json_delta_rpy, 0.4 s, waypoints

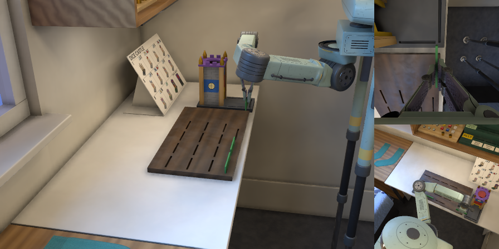R 549 -138 89, 0 4 -100, -100 1 0, 4. Base. Camera 410 1566 770, 21 -88 -43, -98 -22 -3

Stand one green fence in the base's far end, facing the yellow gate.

{"arm": {"position": {"x": -6.3, "y": -87.8, "z": -13.5}, "rotation": {"roll": 0.6, "pitch": -0.1, "yaw": 0.0}, "grip": 0.00}, "base": {"forward": -0.1, "left": 0.0, "turn_left": 0.0}}
